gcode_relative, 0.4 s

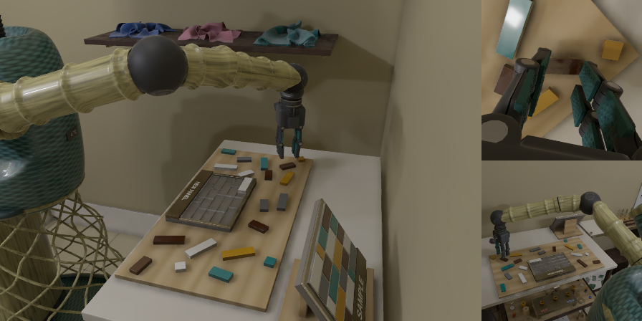R 831 141 74, -2 0 -100, 97 26 -2, 36. Base. Camera 835 -987 617, -12 88 -46, 99 13 -2

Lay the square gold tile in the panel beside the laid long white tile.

G91 G1 X34.5 Y45.0 Z-11.5 A0.0 B-0.2 C7.1 S35.8
